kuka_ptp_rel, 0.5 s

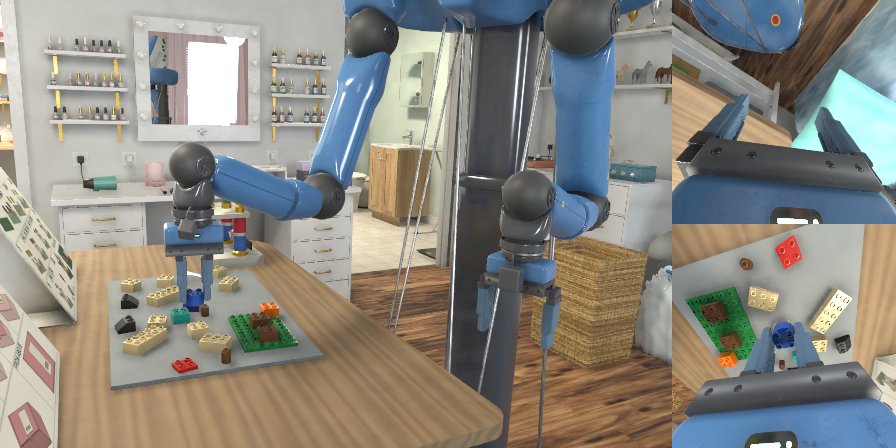R joints 3 17 94 0 -111 118, 534 -242 102, 1 0 -100, 85 -52 1, 30. L joints 1 -29 136 0 -107 -1, 250 219 78, 0 0 -100, 0 100 0, 94. Torso joints 713. Base. Camera 1091 535 424, -75 -62 -20, -64 77 3

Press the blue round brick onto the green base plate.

R: PTP_REL {A1 4.14, A2 -16.29, A3 13.57, A4 -0.03, A5 2.75, A6 -5.67}
R: GRIP(0.2)
L: PTP_REL {A1 0.01, A2 0.08, A3 -0.07, A4 0.00, A5 -0.03, A6 -0.01}
